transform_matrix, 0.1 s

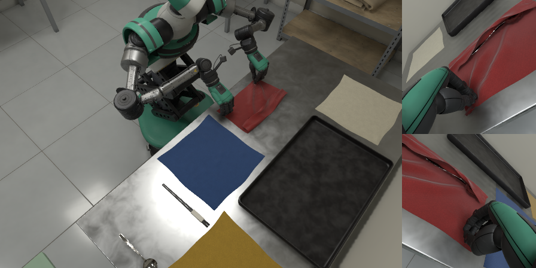R 517 -130 13, 3 0 -100, 100 1 3, 0, tips 16 47 119, 21 58 123, 4 59 123, -13 60 122, -27 63 109. L 512 96 15, 2 0 -100, -100 1 -2, 0, tips 16 -49 124, 22 -54 127, 7 -47 125, -12 -47 122, -27 -49 110. Base. Camera 1022 -824 1042, -39 42 -82, 73 68 0
right matrix: -0.005 0.999 0.033 0.517 1.000 0.005 -0.001 -0.130 -0.001 0.033 -0.999 0.013; gripper: 0.000; thumb: 0.016 0.047 0.119; index: 0.021 0.058 0.123; middle: 0.004 0.059 0.123; ring: -0.013 0.060 0.122; little: -0.027 0.063 0.109
left matrix: -0.012 -1.000 0.017 0.512 -1.000 0.012 -0.004 0.096 0.004 -0.017 -1.000 0.015; gripper: 0.000; thumb: 0.016 -0.049 0.124; index: 0.022 -0.054 0.127; middle: 0.007 -0.047 0.125; ring: -0.012 -0.047 0.122; little: -0.027 -0.049 0.110
base: 0.000 0.000 0.000

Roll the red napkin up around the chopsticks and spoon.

right gripper: 0.015; thumb: 0.015 0.032 0.124; index: 0.021 0.062 0.125; middle: 0.004 0.063 0.125; ring: -0.013 0.062 0.122; little: -0.028 0.064 0.109
left matrix: -0.012 -1.000 0.015 0.512 -1.000 0.012 -0.004 0.095 0.004 -0.015 -1.000 0.013; thumb: 0.020 -0.082 0.106; index: 0.019 -0.029 0.116; middle: 0.005 -0.037 0.120
